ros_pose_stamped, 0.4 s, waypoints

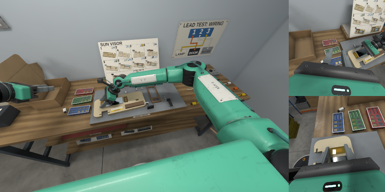R 569 173 59, -6 71 -70, 100 8 0, 49. L 557 365 240, 73 -34 -59, -42 -91 -1, 30. Base. Head -12 48. Camera 132 -14 560, 65 -14 -74, -20 -98 0
right_pose: {position: {x: 0.5690, y: 0.1733, z: 0.0587}, orientation: {x: -0.626, y: -0.676, z: -0.263, w: 0.287}}
right_gripper: {position: 0.0490}
left_pose: {position: {x: 0.5573, y: 0.3650, z: 0.2399}, orientation: {x: 0.870, y: -0.196, z: 0.443, w: 0.094}}
left_gripper: {position: 0.0299}
base: {forward: 0.0000, left: 0.0000, turn_left: 0.000}
head: {pan: -0.205, tilt: 0.836}

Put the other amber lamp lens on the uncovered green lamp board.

right_pose: {position: {x: 0.5696, y: 0.1734, z: 0.0590}, orientation: {x: -0.625, y: -0.675, z: -0.264, w: 0.288}}
right_gripper: {position: 0.0600}
left_pose: {position: {x: 0.5575, y: 0.3652, z: 0.2397}, orientation: {x: 0.870, y: -0.197, z: 0.443, w: 0.094}}
